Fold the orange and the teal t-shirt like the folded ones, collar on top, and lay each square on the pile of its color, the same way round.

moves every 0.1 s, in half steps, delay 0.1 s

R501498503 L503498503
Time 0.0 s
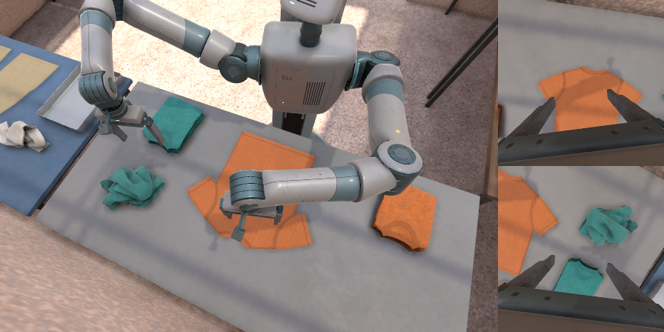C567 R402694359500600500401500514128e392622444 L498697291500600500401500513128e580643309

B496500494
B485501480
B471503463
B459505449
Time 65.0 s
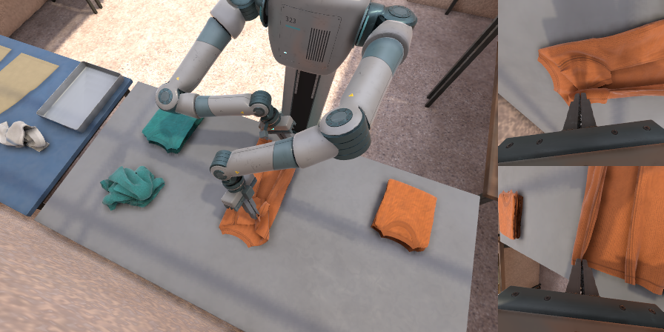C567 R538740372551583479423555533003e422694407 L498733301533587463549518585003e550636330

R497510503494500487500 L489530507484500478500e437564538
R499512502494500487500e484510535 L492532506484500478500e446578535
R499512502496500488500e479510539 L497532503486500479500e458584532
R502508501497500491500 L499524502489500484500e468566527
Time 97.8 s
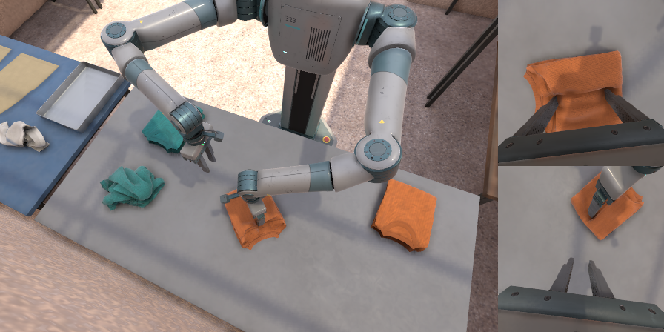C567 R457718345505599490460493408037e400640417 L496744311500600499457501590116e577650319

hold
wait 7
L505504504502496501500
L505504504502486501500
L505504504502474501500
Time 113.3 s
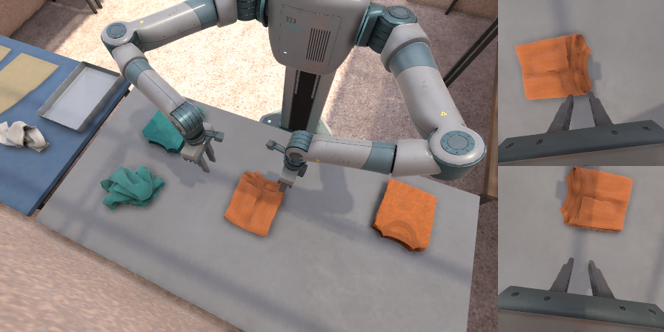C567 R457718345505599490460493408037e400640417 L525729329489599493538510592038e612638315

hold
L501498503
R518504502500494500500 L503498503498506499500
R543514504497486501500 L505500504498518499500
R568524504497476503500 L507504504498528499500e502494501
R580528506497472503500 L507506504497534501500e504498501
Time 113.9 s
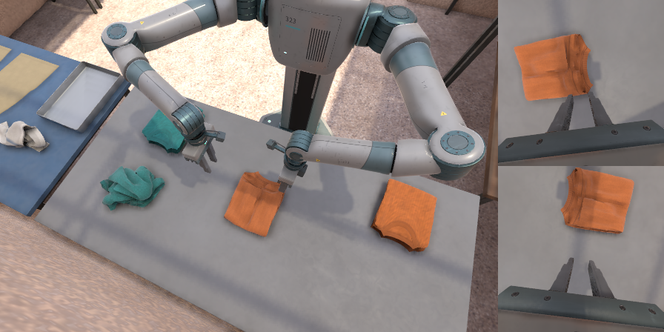C567 R460719345505599490464493407037e402641414 L525729329489599493543511590038e612637315

R583530504497470503503 L507508504497536501500
R578534505497470503500 L507512504497538501500
R572536505497468503500 L507514504497538501500
R564536504497468503500 L507516504498538499500
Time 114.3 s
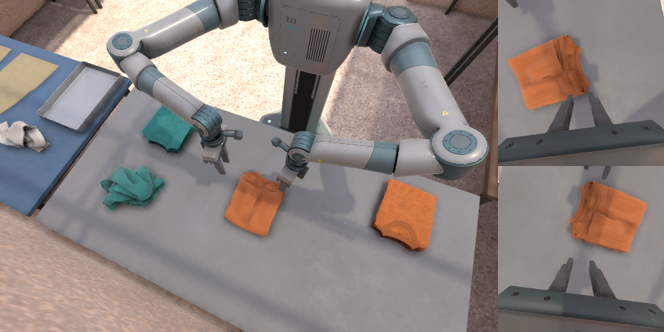C567 R473724345505599489480490402040e407645407 L526731329488599494559512579038e613638315

R554536503497468503500 L505516504498538499500
R547538503497468503500 L503518503498538499500
R539540503497474501503 L501520503497532501500
R534542501e520524477 L502524501
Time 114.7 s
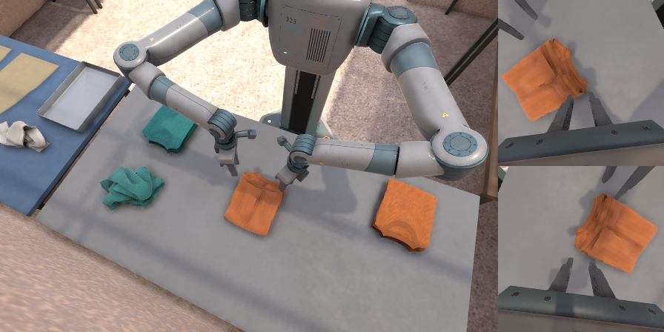C567 R481730346505599489498489401042e411648401 L527734330487599496575512565038e614639315

R527544501498492499500 L502530501
R523548499 L501534503
R519546500 L501536503
R513542500 L501534503
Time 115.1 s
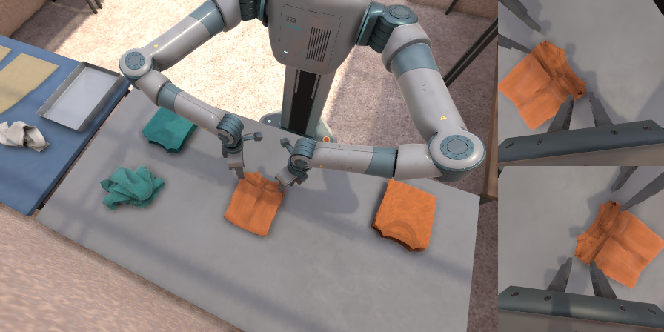C567 R486738345506599488503488401043e413652399 L527739330486599496579513560038e614643315

R510536501 L499528502
R506528502 L499524502
R503522503 L499518502
R501516503 L499516502
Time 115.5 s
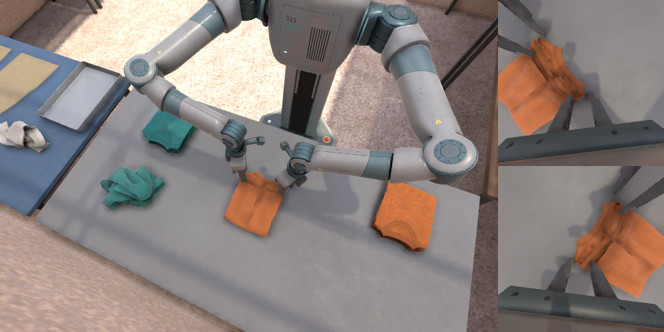C567 R487744345506599488503488401043e414656398 L527743330486599496579513560038e613646315

R499510502 L501512503
R500508500 L501510503
hold
hold
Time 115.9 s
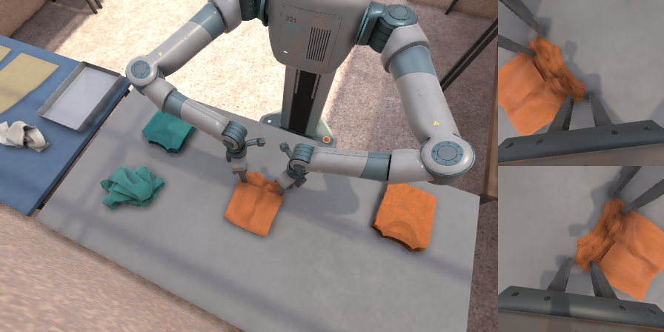C567 R487745345506599488503488401043e414657398 L527745330486599496579514560038e613647315

R501504503
hold
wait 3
R501504503502500501493 L501502503501500498495
R500502500500500500500 L500502500500500500500
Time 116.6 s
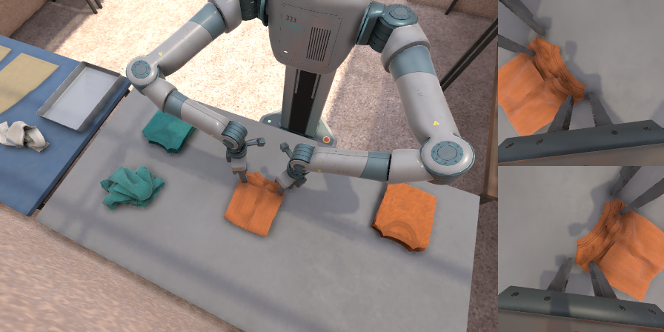C567 R487745345506599488503487401037e414657398 L527745330486599496578514560037e613647315

R501502496500500500493 L496502499500500500491
R501502496 L496502499497500501500
R501504496498500499490 L496502499497500501494
R500502494 L495502496
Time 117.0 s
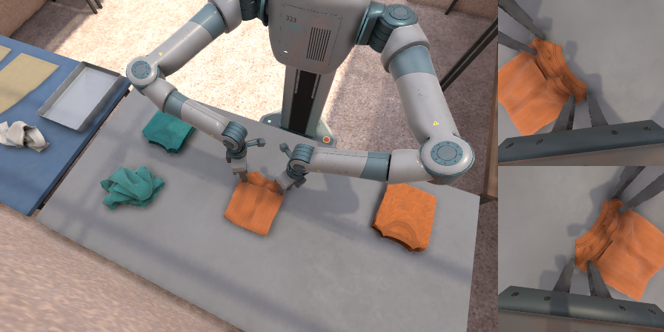C567 R487745344506599487503486401021e415657398 L526745329485599495578515560022e613647315

R500504494497500501496 L495502496497500501492
R501504492496500501500 L493502496497500503500
R501504492494500500492 L495502496496500505495
R501502492490502499500 L495502496495500509500
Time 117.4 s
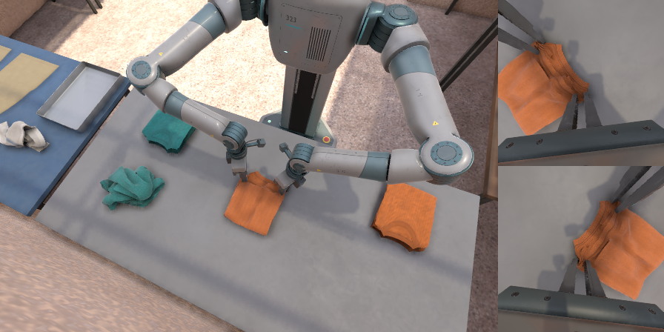C567 R487745342506599484503484401012e414657398 L525745328483598493578517560010e613647315

R500504494487502500496 L495502496492500510497
R500504494485502499500 L495502496492500512500
R499504496485500499500 L496502499492498510500
R499504497489500501500
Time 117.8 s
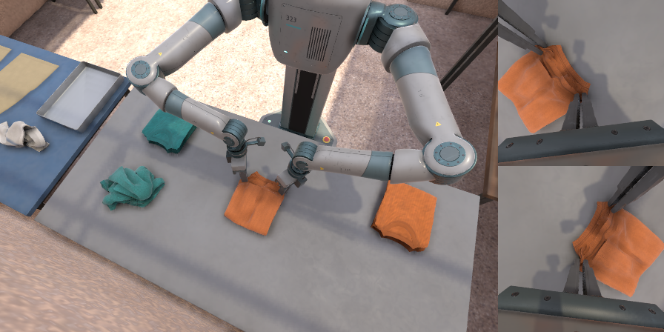C567 R487745341506597477502477403008e413659400 L524745328477597490577524559006e616649316

hold
hold
hold
hold
hold
